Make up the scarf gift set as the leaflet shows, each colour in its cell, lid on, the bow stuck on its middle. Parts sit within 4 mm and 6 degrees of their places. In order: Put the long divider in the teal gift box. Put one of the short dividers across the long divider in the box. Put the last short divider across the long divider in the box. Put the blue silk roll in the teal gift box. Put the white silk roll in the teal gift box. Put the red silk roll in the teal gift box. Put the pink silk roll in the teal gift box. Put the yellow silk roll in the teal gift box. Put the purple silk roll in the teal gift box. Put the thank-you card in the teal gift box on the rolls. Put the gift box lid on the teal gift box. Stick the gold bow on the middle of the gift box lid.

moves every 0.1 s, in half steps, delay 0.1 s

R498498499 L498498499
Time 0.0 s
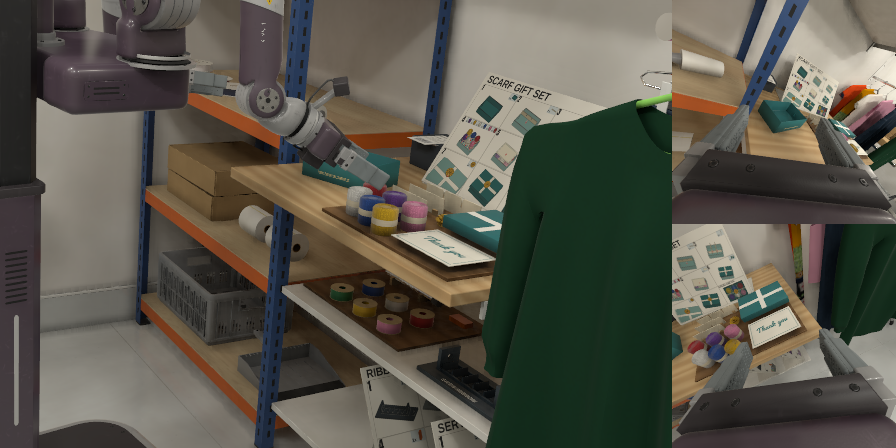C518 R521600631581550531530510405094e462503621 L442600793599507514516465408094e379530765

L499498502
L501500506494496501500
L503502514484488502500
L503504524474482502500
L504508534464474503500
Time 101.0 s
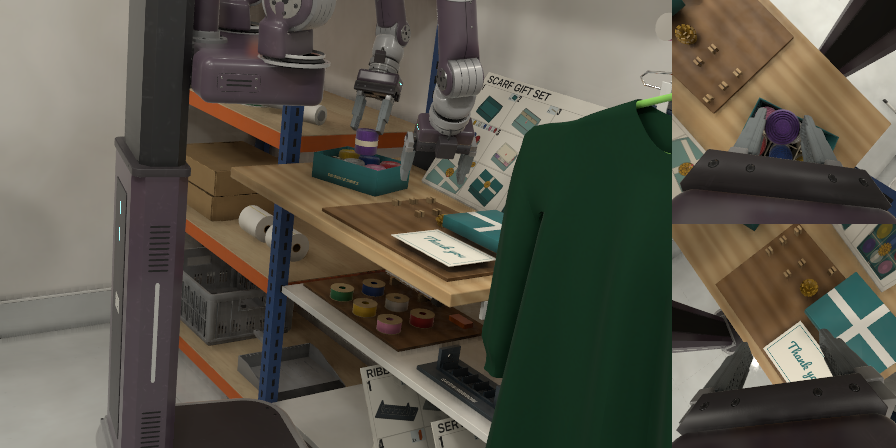C518 R550610673495587550600500509094e533495653 L523612771479588457410501545048e510497787

L478504576502534501500
L483502561503526499500
L488502543503520499500
L492500526502512501500
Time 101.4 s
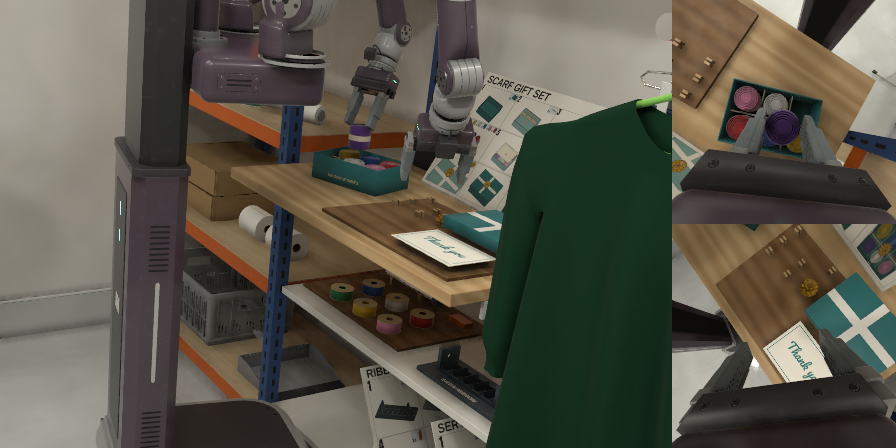C518 R550610673495587550600500509094e533495653 L519613784471588463422500562048e509499793

L494500516502508501500
L494500508
hold
hold
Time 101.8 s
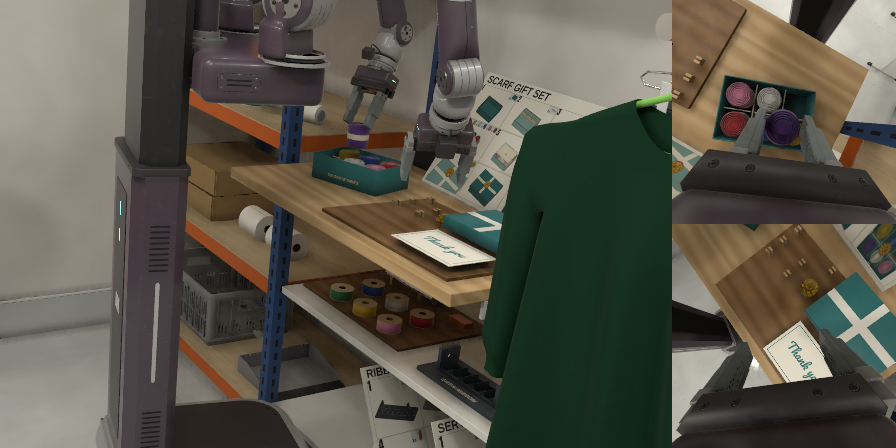C518 R550610673495587550600500509094e533495653 L519613786470588464423500564048e509500793

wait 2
L482500495
L465500491
L448500487
L442504485
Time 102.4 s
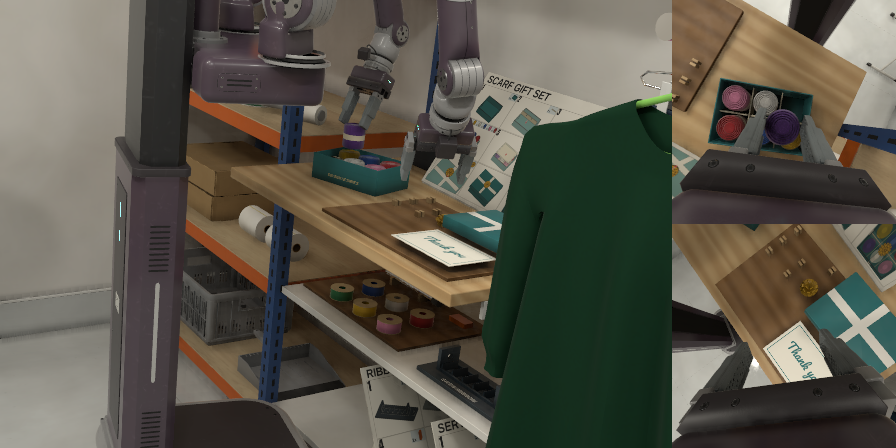C518 R550610673495587550600500509094e533495653 L513614784470588464423500564048e507498793

L450518488
L467534492
L485546497
L496548499
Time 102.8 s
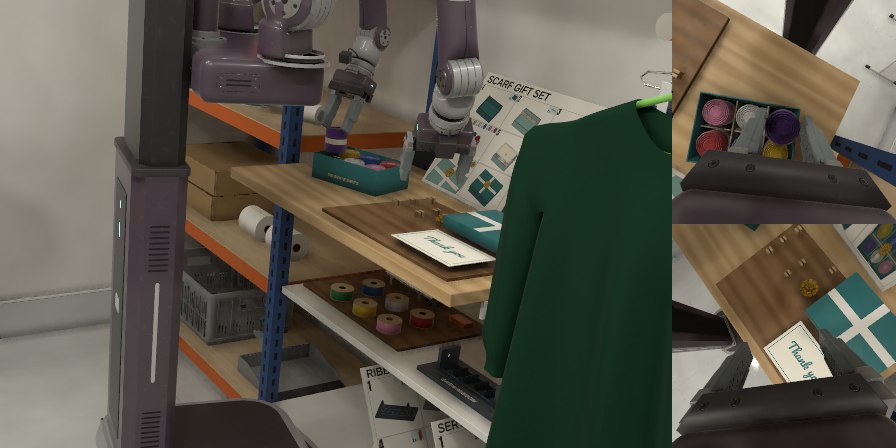C518 R550610673495587550600500509094e533495653 L506619782469588464423500564048e508502795

L497540501
L497532501
L497522501
L498514499
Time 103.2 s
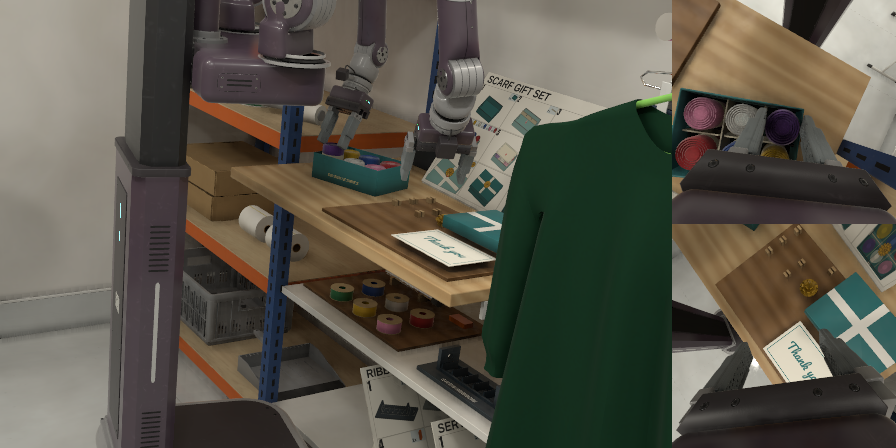C518 R550610673495587550600500509094e533495653 L506627782469588464423500564048e510509796

L500506500
hold
hold
hold
